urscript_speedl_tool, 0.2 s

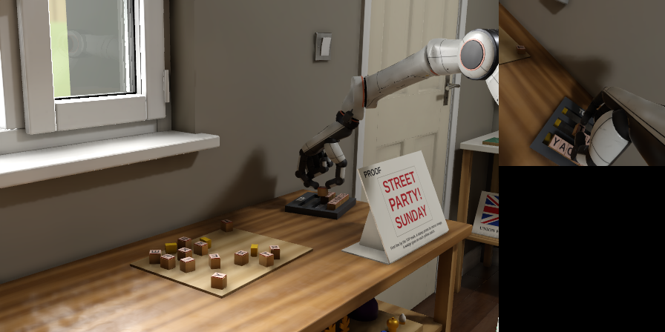R 209 412 1591, 12 99 -9, -89 14 44, 7, tips 25 46 155, 25 85 156, 9 64 89, -14 60 80, -31 60 72. Base. Camera 1218, 0 21 98, 100 -1 0

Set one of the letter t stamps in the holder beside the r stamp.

speedl(in_tool([-0.013, 0.000, 0.013, 0.02, 0.00, 0.00]), a=5)
rq_move(255)
set_thumb([0.000, 0.000, 0.000])
set_index([0.000, 0.000, 0.000])
set_middle([0.000, 0.000, 0.000])
set_ring([0.000, 0.000, 0.000])
set_little([0.000, 0.000, 0.000])
set_base([0.000, 0.000, 0.00])
